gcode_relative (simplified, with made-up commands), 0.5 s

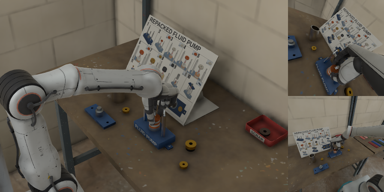R 510 142 90, 2 2 -100, 78 63 3, 31, tips 21 39 177, 34 90 178, 9 92 178, -14 61 80, -31 60 72. Base. Camera -153 -884 1104, 41 68 -60, 86 -52 0

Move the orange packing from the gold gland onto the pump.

G91 G1 X0.0 Y0.0 Z0.0 A0.0 B0.0 C0.0 S40.9
M100 (thumb) -0.1 -10.0 1.2
M100 (index) 0.2 8.9 1.1
M100 (middle) -0.3 7.7 1.2
M100 (ring) 0.2 -0.4 1.3
M100 (little) -0.5 0.0 1.0
